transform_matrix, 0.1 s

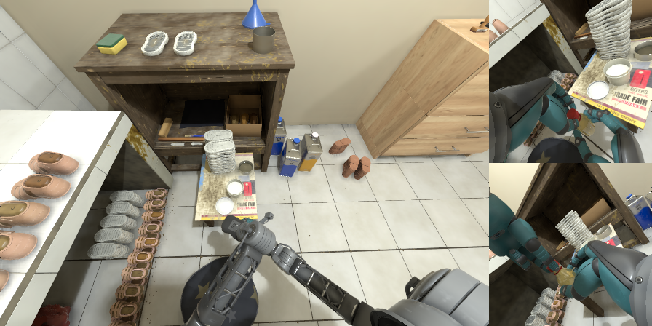R 362 -78 397, 50 84 -19, 86 -50 4, 32, tips 16 23 125, 21 71 126, 4 70 125, -13 68 121. L 368 -69 445, -1 -1 -100, -85 -53 1, 15, tips 15 -31 124, 24 -63 125, 6 -60 124, -10 -43 56. Base. Camera 220 -33 1176, 47 -25 -85, -46 -89 0
right matrix: 0.061 0.864 0.499 0.362 0.190 -0.501 0.844 -0.078 0.980 0.043 -0.195 0.397; gripper: 0.032; thumb: 0.016 0.023 0.125; index: 0.021 0.071 0.126; middle: 0.004 0.070 0.125; ring: -0.013 0.068 0.121
left matrix: 0.532 -0.846 -0.008 0.368 -0.846 -0.532 -0.014 -0.069 0.007 0.014 -1.000 0.445; gripper: 0.015; thumb: 0.015 -0.031 0.124; index: 0.024 -0.063 0.125; middle: 0.006 -0.060 0.124; ring: -0.010 -0.043 0.056
base: 0.000 0.000 0.000

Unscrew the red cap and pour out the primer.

right matrix: 0.062 0.840 0.539 0.363 0.180 -0.540 0.822 -0.078 0.982 0.046 -0.185 0.399; gripper: 0.017; thumb: 0.015 0.055 0.113; index: 0.020 0.050 0.120; middle: 0.004 0.059 0.121; ring: -0.012 0.065 0.121
left matrix: 0.628 -0.778 -0.010 0.370 -0.778 -0.628 0.002 -0.067 -0.008 0.007 -1.000 0.449; gripper: 0.001; thumb: 0.017 -0.050 0.118; index: 0.022 -0.052 0.122; middle: 0.006 -0.057 0.122
